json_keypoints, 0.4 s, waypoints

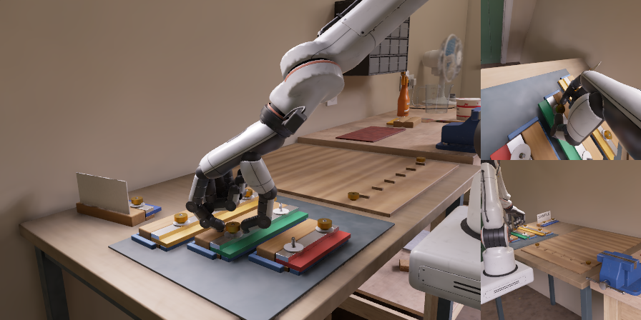R 416 403 35, 0 -1 -100, 87 50 -1, 14, tips 24 41 155, 26 89 157, 9 63 99, -14 58 88, -31 58 79. Camera -38 858 317, 67 -71 -24, -73 -68 -4
{"arm": {"points": [416.0, 404.2, 154.7, 401.1, 395.1, 34.8, 430.1, 411.8, 34.6], "thumb": [24.4, 41.0, 155.3], "index": [25.7, 88.7, 156.7], "middle": [9.4, 62.9, 99.4], "ring": [-13.7, 58.2, 88.2], "little": [-30.6, 58.0, 79.5]}}

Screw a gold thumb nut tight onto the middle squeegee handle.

{"arm": {"points": [416.1, 404.5, 154.7, 404.4, 397.0, 34.8, 427.0, 410.0, 34.6], "thumb": [8.6, 46.7, 154.4], "index": [41.1, 83.5, 155.9], "middle": [9.3, 62.9, 99.5], "ring": [-13.9, 58.1, 87.4], "little": [-30.3, 58.0, 79.5]}}
